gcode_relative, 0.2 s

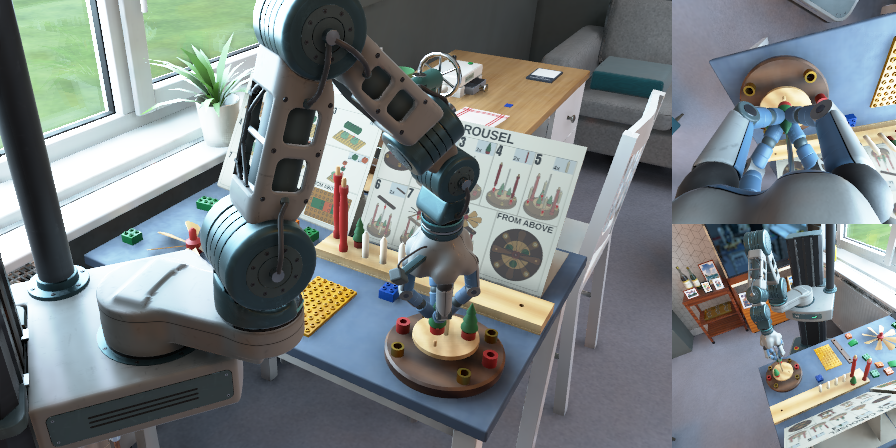R 483 -57 130, 12 10 -99, 37 92 14, 9, tips 0 -12 156, 15 0 156, 0 17 157, -14 0 156. Base. Camera 13 -764 757, 33 80 -50, 92 -38 0

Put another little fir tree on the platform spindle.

G91 G1 X0.6 Y-0.1 Z-2.6 A0.0 B0.0 C0.0 S0.0
M100 (thumb) 0.0 -1.7 1.7
M100 (index) 2.7 0.0 1.8
M100 (middle) 0.0 3.0 2.0
M100 (ring) -2.8 0.0 1.8
